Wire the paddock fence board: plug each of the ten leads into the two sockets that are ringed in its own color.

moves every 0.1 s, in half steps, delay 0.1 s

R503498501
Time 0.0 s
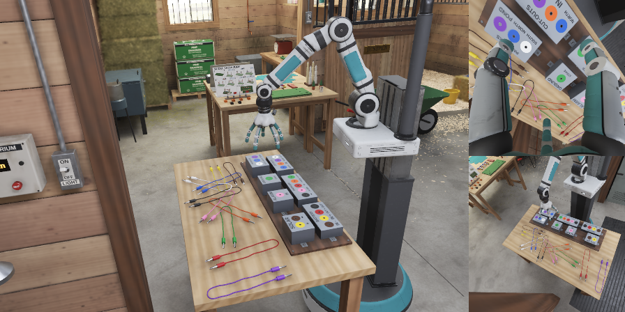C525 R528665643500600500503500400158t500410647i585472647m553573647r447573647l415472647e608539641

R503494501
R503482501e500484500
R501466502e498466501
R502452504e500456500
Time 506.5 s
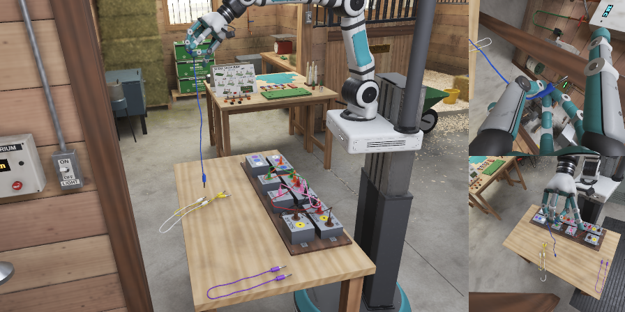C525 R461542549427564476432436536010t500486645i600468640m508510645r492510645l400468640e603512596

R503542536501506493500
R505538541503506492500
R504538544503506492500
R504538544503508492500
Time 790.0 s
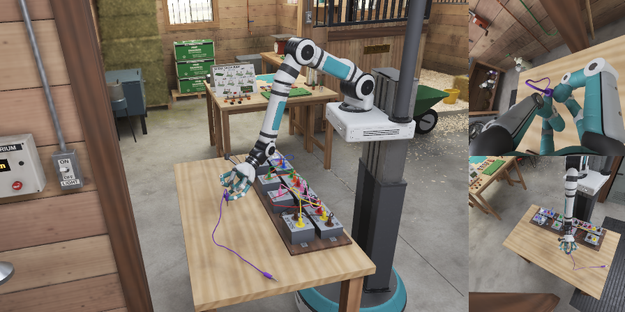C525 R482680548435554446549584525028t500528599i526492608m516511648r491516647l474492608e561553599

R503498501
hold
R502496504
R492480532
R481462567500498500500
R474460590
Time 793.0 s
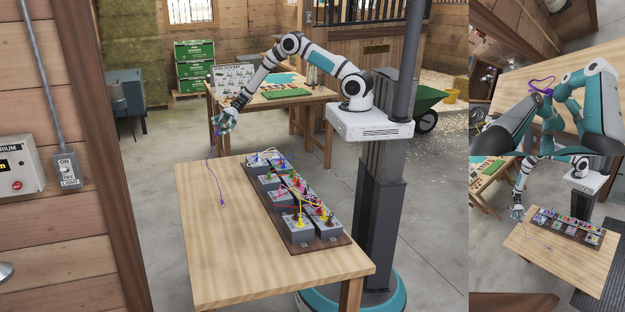C525 R471662682440554441547584529028t500528599i526492608m516511648r491516647l474492608e567555677

R598500534
R603502516500498500500
R605504500
R604508488500496500500
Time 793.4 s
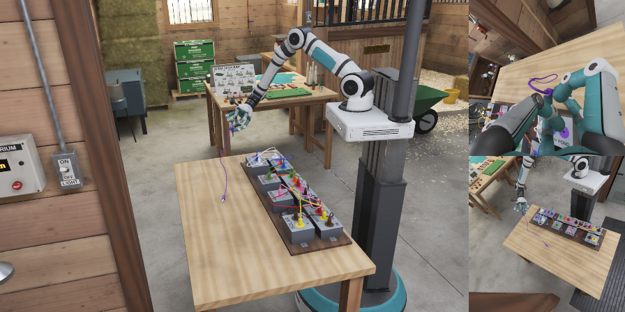C525 R494662691440553440546584529028t500528599i526492608m516511648r491516647l474492608e579548684

R602514480
R586532478
R567554479500498500500
R538574488
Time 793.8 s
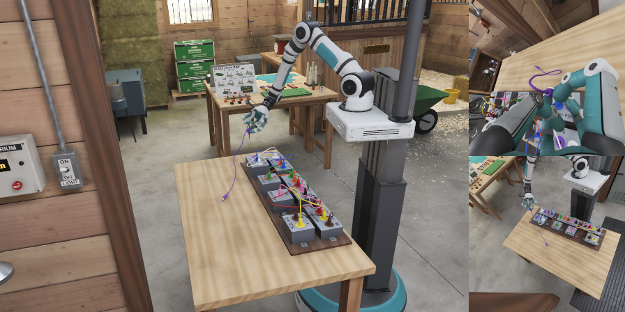C525 R514668687441553440545584530028t500528599i526492608m516511648r491516647l474492608e584547687

R515584495500498500500
R503574497
R499552498
R502534499
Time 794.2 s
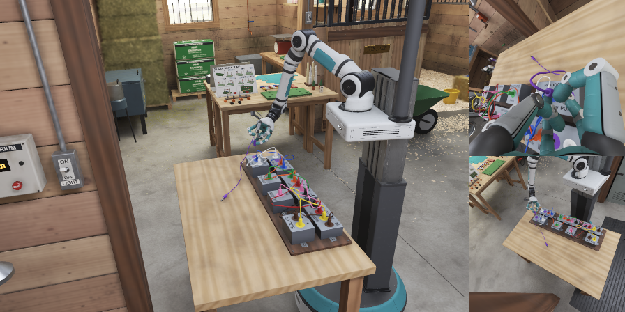C525 R518683686441553439545584530028t500528600i526492608m516511648r491516647l474492608e581557692

R504522498
R504510498
R501502497
hold
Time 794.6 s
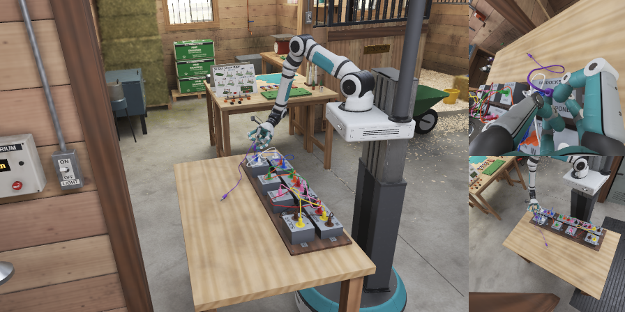C525 R518689686441553439545584530028t500528599i526492608m516511648r491516647l474492608e579561694

hold
hold
R502498499500498500500
R502498499499498498500
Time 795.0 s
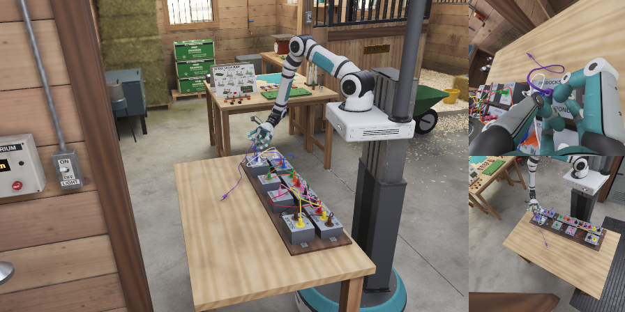C525 R517689686442553439545584530028t500528600i526492608m516511648r491516647l474492608e579561694

R500502496496500495500
R498504496495500493500
hold
R501498497
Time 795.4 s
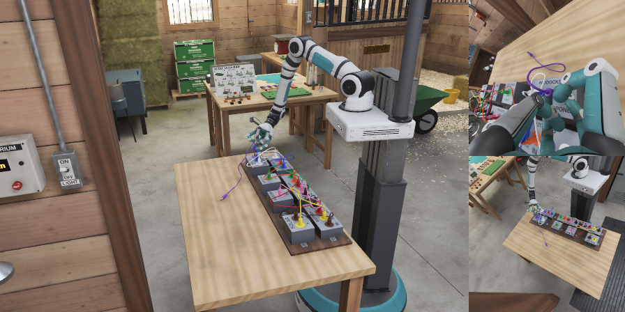C525 R517690686444554437548583528028t500528599i526492608m516511648r491516647l474492608e578562694

hold
hold
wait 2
R503498497
R502498495
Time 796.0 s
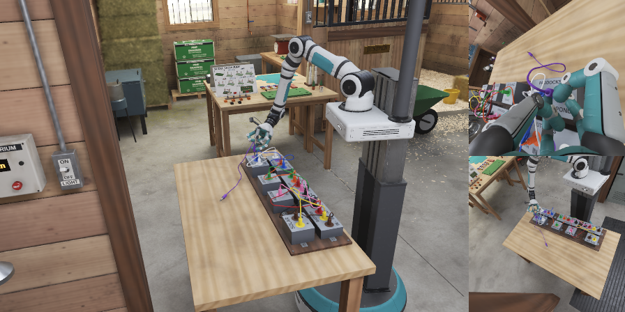C525 R517689686444554437548583528028t500528600i526492608m516511648r491516647l474492608e578562694

hold
hold
R503498501
R503500503
R503502501
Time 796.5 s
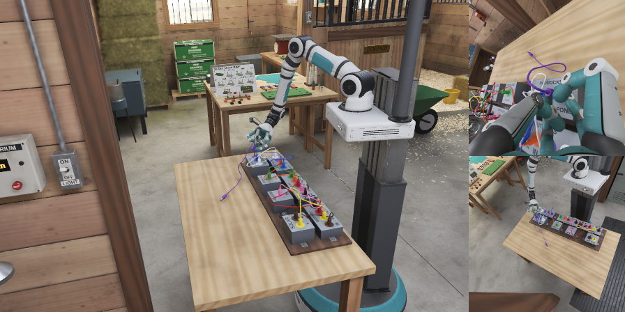C525 R517690686444554437548583528028t500528599i526492608m516511648r491516647l474492608e578563694

R502502499
R504504498
R504508498
R502510499
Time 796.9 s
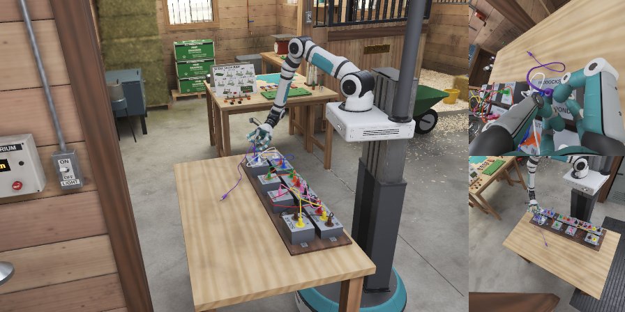C525 R517691686444554437548583528028t500528600i526492608m516511648r491516647l474492608e578564694

R501510497
R503506497
hold
R502498499
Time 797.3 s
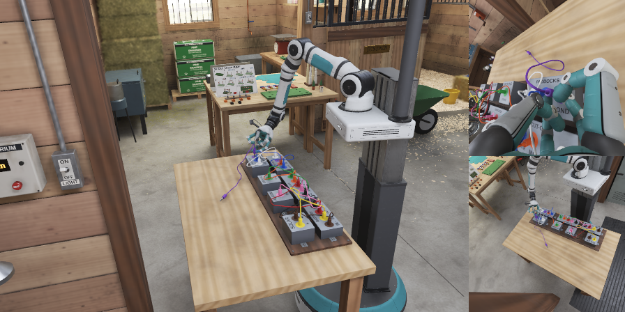C525 R517693686444554437548583528028t500528599i526492608m516511648r491516647l474492608e578565695

hold
Rt500500501m503505500r497505500
hold
Rm503505500r497505500
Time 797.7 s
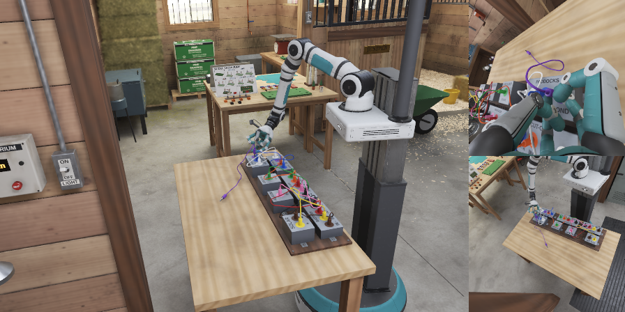C525 R517693686444554437548583528030t500528600i526492608m517513648r490517647l474492608e577565695

Rt500500499m503505500r497505499
Rm501506500r496504499
Rm500507499r495504499
Rt500500501m500507499r494505501
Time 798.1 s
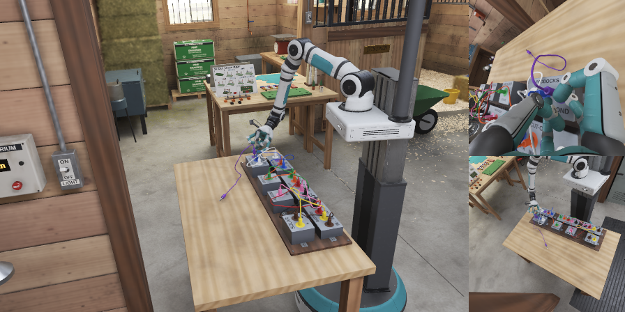C525 R517693686444554437548583528038t500528599i526492608m520518648r487522646l474492608e577565695

Rt500500501m501506499r495505501
Rm501506500r496504501
Rm501504500
hold
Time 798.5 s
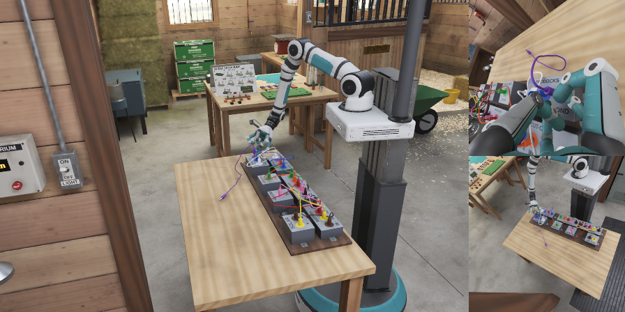C525 R517693686444554437548583528047t500528600i526492608m520526647r480527647l474492608e577565695

Rt500500499
hold
R502496499500502500500
R504486498503512497500t500500501
R503478497505522491500t500500501
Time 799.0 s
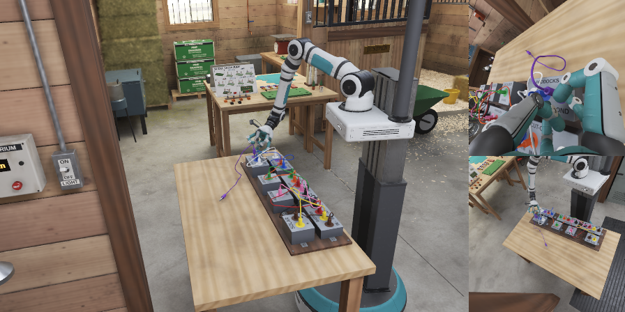C525 R517693686443554438549583528049t500528599i526492608m521528647r480528647l474492608e578565695

R502480495508528488500
R502488495509530485500
R502490495509530485500
R503490497510530483500
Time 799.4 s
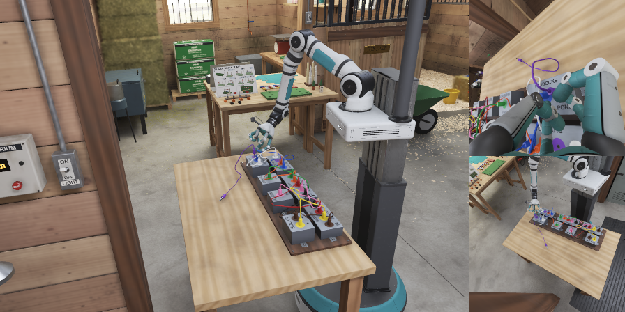C525 R517689686437564457563575519049t500528600i526492608m521528647r480528647l474492608e579553688

R503490497512528482500
R502490495512528482500
R500490496512528482500
R501490497512528482500
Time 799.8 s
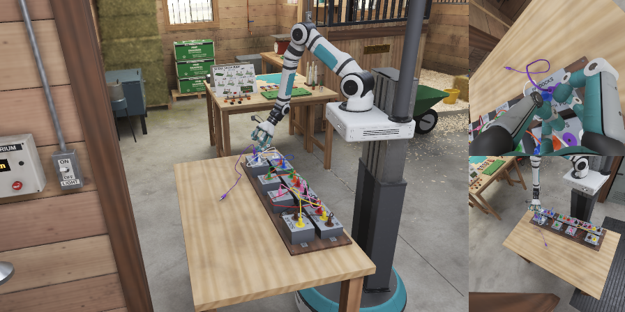C525 R517688686439574474575566511049t500528600i526492608m521528647r480528647l474492608e579546682

R501490497512528482500
R500490496512528482500
R500490496511528480500
R501490497509528481500
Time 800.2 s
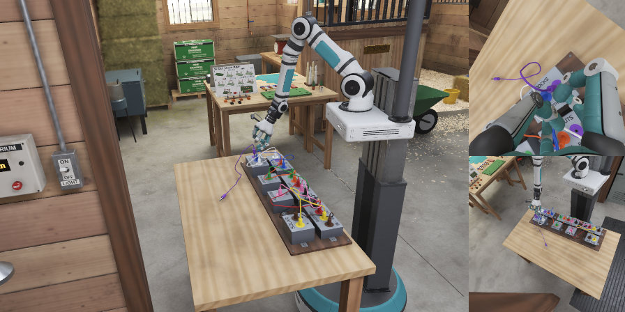C525 R517687686446584493584554499049t500528600i526492608m521528647r480528647l474492608e578539672

R499490498507530482500
R501490497507530482500
R499490498505530482500
R499490498502532484500
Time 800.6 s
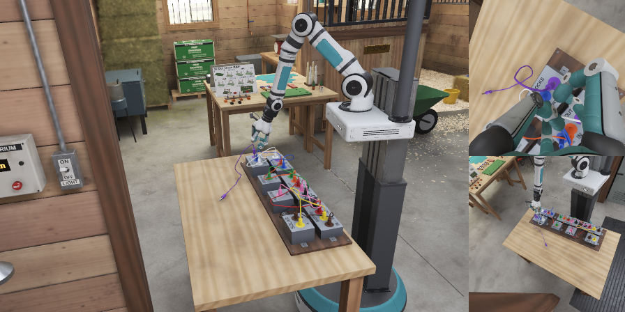C525 R517685686459591508589542482049t500528600i526492608m521528647r480528647l474492608e577534663

R499490498499532483500
R501492497499530483500
R500492500498532486500
R498492501494532487500
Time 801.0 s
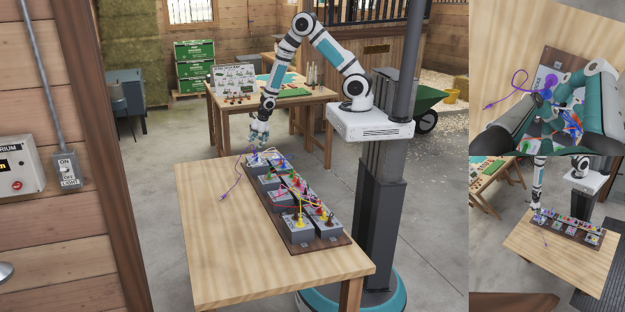C525 R517684685473595516587531461049t500528600i526492608m521528647r480528647l474492608e575533657

R500492500492532486500
R502492499490532487500
R500492500491532489500
R498494501489532490500
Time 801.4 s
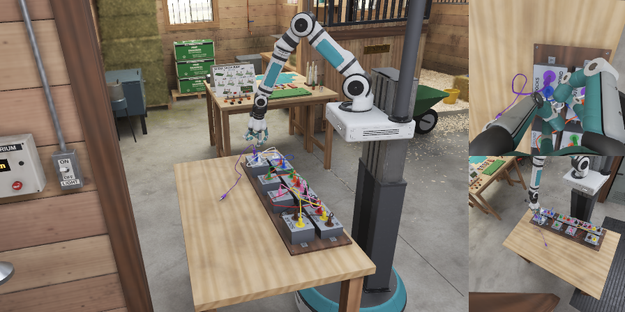C525 R517682685488598514575518436049t500528600i526492608m521528647r480528647l474492608e574534655

R501494502487530490500
R501494502485530491500
R501494502483530492500
R500494500483528492500
